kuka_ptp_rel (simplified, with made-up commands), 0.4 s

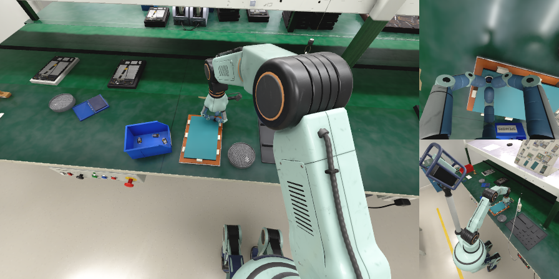R joints -23 40 75 -5 55 -140, 535 231 37, 0 0 -100, -97 26 0, 12, tips 0 -15 132, 11 7 131, -12 7 131. Torso joints 160. Base. Head 5 58. Camera 50 216 636, 53 5 -85, 9 -100 0

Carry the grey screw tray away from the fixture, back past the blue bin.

PTP_REL {A1 0.03, A2 -0.62, A3 0.38, A4 0.02, A5 0.24, A6 -0.06}
GRIP(20.7)
